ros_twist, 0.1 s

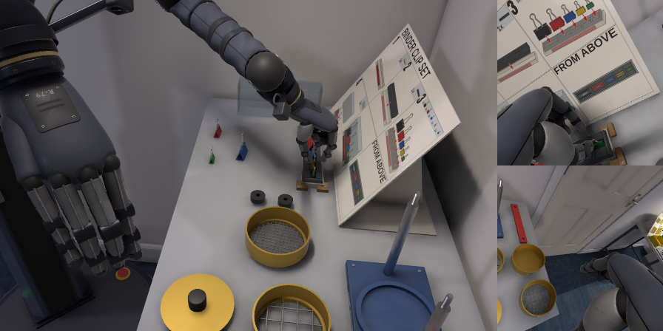R 507 43 1128, 0 0 -100, 100 0 0, 96, tips 15 -12 123, 21 106 124, 4 106 125, -13 107 122, -28 104 102. L 357 532 876, 5 4 -100, -57 -82 -6, 6, tips 15 -32 124, 16 -62 126, 7 -44 74, -10 -40 66, -21 -39 59. Base. Camera 824 -30 1436, -60 49 -64, 61 79 3

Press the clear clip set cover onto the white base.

right_twist: {linear: {x: 0.000, y: 0.000, z: 0.000}, angular: {x: 0.00, y: 0.00, z: 0.00}}
right_gripper: {position: 0.096}
right_thumb: {thumb_x: 0.000, thumb_y: 0.000, thumb_z: 0.000}
right_index: {index_x: 0.000, index_y: 0.000, index_z: 0.000}
right_middle: {middle_x: 0.000, middle_y: 0.000, middle_z: 0.000}
right_ring: {ring_x: 0.000, ring_y: 0.000, ring_z: 0.000}
right_little: {little_x: 0.000, little_y: 0.000, little_z: 0.000}
left_twist: {linear: {x: 0.002, y: -0.002, z: 0.106}, angular: {x: 0.00, y: 0.00, z: 0.00}}
left_gripper: {position: 0.007}
left_thumb: {thumb_x: 0.000, thumb_y: 0.000, thumb_z: 0.000}
left_index: {index_x: 0.000, index_y: 0.000, index_z: 0.000}
left_middle: {middle_x: 0.000, middle_y: 0.000, middle_z: 0.000}
left_ring: {ring_x: 0.000, ring_y: 0.000, ring_z: 0.000}
left_little: {little_x: 0.000, little_y: 0.000, little_z: 0.000}
cmd_vel: {linear: {x: 0.000, y: 0.000}, angular: {z: 0.00}}
